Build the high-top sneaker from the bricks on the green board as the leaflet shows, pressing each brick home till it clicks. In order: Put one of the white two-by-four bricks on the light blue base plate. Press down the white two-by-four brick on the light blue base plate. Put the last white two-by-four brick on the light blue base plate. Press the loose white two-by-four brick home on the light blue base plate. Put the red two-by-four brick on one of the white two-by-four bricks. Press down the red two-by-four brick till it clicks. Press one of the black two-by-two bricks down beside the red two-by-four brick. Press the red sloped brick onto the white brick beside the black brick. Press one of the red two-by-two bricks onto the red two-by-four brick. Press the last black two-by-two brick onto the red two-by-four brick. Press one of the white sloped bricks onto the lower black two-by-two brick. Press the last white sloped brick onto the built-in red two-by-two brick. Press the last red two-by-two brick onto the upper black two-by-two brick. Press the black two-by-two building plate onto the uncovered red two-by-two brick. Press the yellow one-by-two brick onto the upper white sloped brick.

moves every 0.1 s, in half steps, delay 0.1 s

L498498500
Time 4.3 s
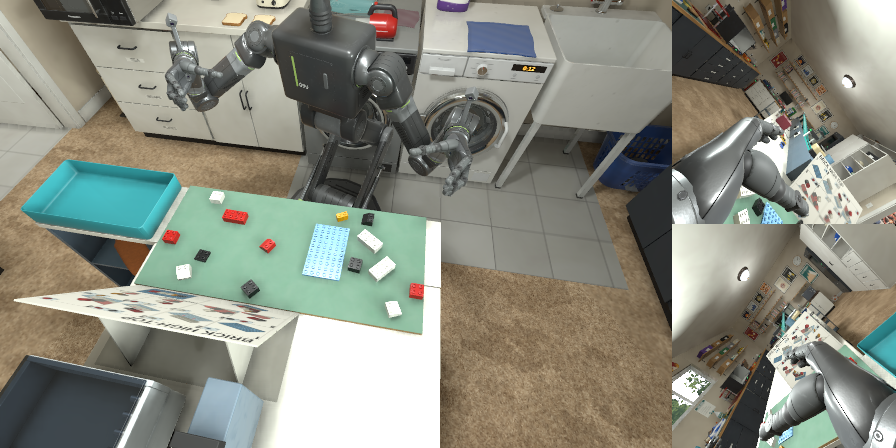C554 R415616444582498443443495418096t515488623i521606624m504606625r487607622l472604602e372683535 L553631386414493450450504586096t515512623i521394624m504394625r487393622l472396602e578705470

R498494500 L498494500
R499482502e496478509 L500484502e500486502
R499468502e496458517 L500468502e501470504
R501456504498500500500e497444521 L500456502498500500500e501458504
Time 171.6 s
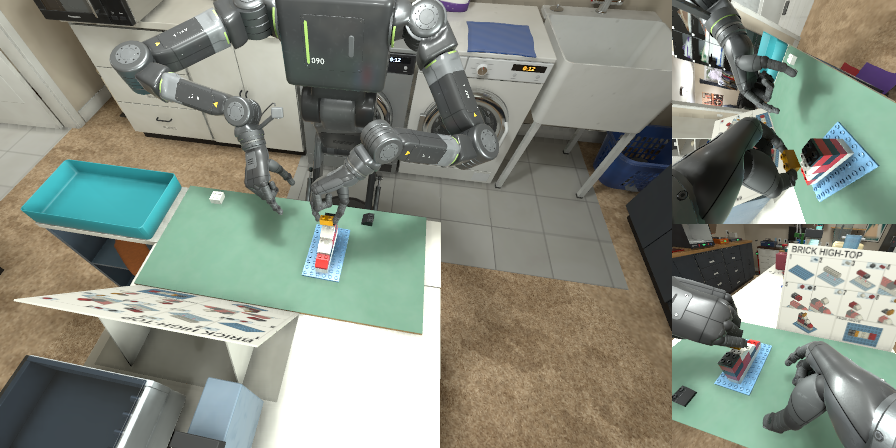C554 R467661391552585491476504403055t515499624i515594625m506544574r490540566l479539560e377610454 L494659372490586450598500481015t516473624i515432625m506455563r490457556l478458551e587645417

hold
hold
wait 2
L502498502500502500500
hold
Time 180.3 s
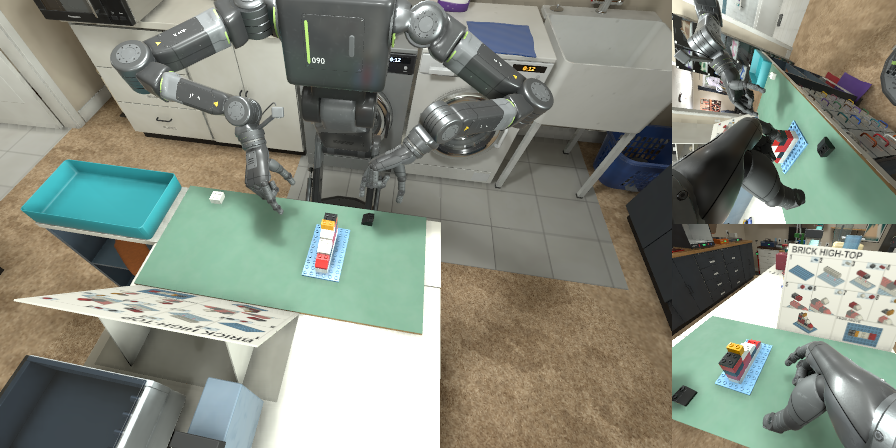C554 R467661391552585491476504403055t515499624i515594625m506544574r490540566l479539560e377610454 L528660390489586451597499476054t515500624i515406625m506457574r490460566l479461560e622630441

done
